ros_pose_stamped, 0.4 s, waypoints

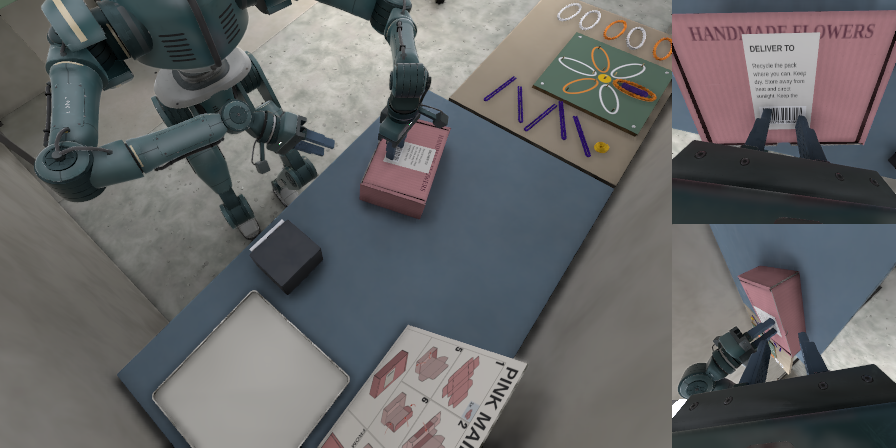R 449 91 138, 46 70 -54, -50 -30 -82, 40. L 527 249 88, 0 0 -100, 31 -95 0, 35. Base. Camera 895 -172 782, -37 23 -90, 59 81 -4
right_pose: {position: {x: 0.4491, y: 0.0907, z: 0.1377}, orientation: {x: -0.803, y: 0.355, z: -0.079, w: 0.473}}
right_gripper: {position: 0.0400}
left_pose: {position: {x: 0.5273, y: 0.2489, z: 0.0875}, orientation: {x: 0.988, y: 0.155, z: 0.000, w: 0.002}}
left_gripper: {position: 0.0348}
base: {forward: 0.0000, left: 0.0000, turn_left: 0.000}

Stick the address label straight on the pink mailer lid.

right_pose: {position: {x: 0.4497, y: 0.0909, z: 0.1371}, orientation: {x: -0.803, y: 0.355, z: -0.079, w: 0.472}}
left_pose: {position: {x: 0.5159, y: 0.2756, z: 0.1339}, orientation: {x: 0.987, y: 0.155, z: 0.011, w: 0.036}}
base: {forward: 0.0000, left: -0.0001, turn_left: 0.000}
